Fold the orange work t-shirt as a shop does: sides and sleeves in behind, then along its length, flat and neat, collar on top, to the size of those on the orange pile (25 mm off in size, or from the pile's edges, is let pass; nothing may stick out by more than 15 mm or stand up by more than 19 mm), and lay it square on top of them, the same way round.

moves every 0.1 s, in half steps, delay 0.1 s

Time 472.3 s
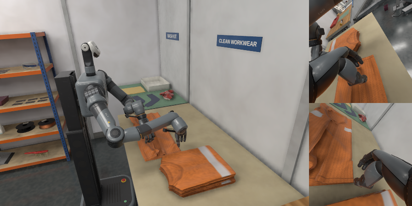C521 R529676511499600505524495597038t517520623i526574625m506574624r485574621e442625459 L475669517495600505445493583038t517480623i526426625m506426624r485426621e435639617

R505516502501484497500 L501520450499516498500e532464472
R503516503503486497500 L503522454497516499500e532464477
R500516500502488499500 L503526460497516499500e528466478
R500514500502488499500 L501528465497516499500e523466478
R501512502502488499500 L501530471500514500500e520468479
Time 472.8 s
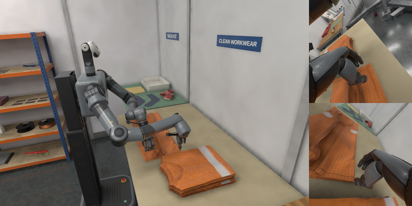C521 R530681511499600507510493599038t517520623i526574625m506574624r485574621e446626462 L475675503497600506460494591038t517480623i526426625m506426624r485426621e442630609

R500512500502488499500 L502530478500512500500e518470480
R502510499501490497500 L500530485497510499500e516474487
R502508499501492497500 L498528490497510499500e512478493
R498506501 L499518496e507488495
R499502503500498500500
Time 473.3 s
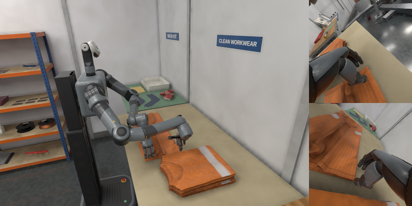C521 R530684511500600509499491600038t517520623i526574625m506574624r485574621e449627465 L476684497499600505471494596038t517480623i526426625m506426624r485426621e447622604

hold
hold
hold
R496506500498502501500 L502506499
R491514499 L502514499
